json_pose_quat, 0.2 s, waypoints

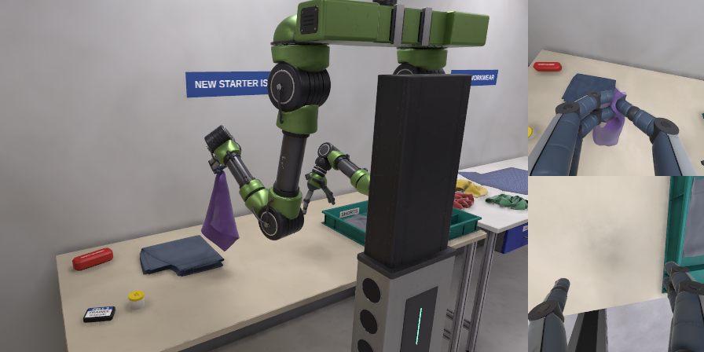R 509 -199 228, 4 -14 -99, 0 -99 14, 126, tips 0 -75 146, 12 74 146, -12 74 147. L 590 223 435, 74 0 -67, 6 -100 7, 0, tips 0 8 142, 12 -10 145, -12 -7 144. Base. Camera -716 792 815, 83 -49 -28, -51 -86 0
{"right": {"position": [0.509, -0.199, 0.228], "rotation": [0.072, 0.997, 0.001, 0.022], "gripper": 0.126, "thumb": [0.000, -0.075, 0.146], "index": [0.012, 0.074, 0.146], "middle": [-0.012, 0.074, 0.147]}, "left": {"position": [0.590, 0.223, 0.435], "rotation": [0.019, 0.912, 0.040, 0.407], "gripper": 0.000, "thumb": [0.000, 0.008, 0.142], "index": [0.012, -0.010, 0.145], "middle": [-0.012, -0.007, 0.144]}, "base": [0.000, 0.000, 0.000]}

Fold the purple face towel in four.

{"right": {"position": [0.509, -0.200, 0.228], "rotation": [0.071, 0.997, 0.000, 0.023], "index": [0.012, 0.074, 0.147]}, "left": {"position": [0.590, 0.221, 0.435], "rotation": [0.019, 0.912, 0.040, 0.408], "thumb": [0.000, -0.005, 0.136], "index": [0.012, 0.003, 0.140], "middle": [-0.012, 0.002, 0.140]}}
